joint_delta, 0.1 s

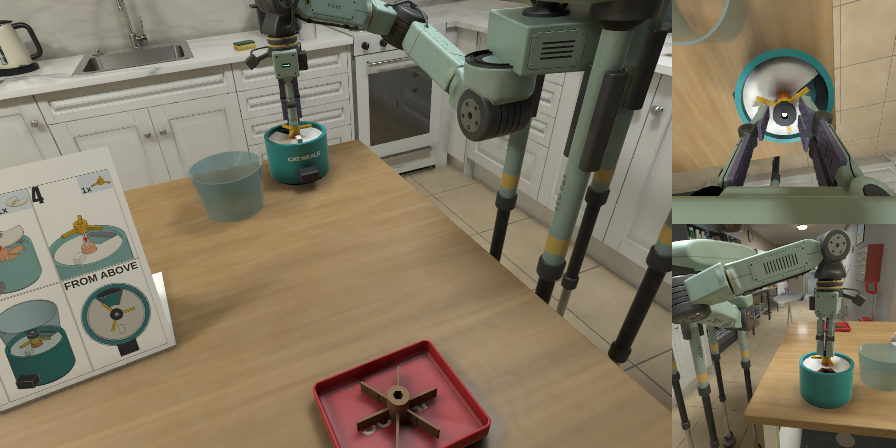R joints 71 108 -68 105 -67 105 32, 652 -114 149, 0 0 -100, 13 -99 0, 37. Torso joints 597. Base. Camera 536 840 481, 3 -83 -56, -100 1 -7

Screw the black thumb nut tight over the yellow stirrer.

R500497502502499502215500 B500500500
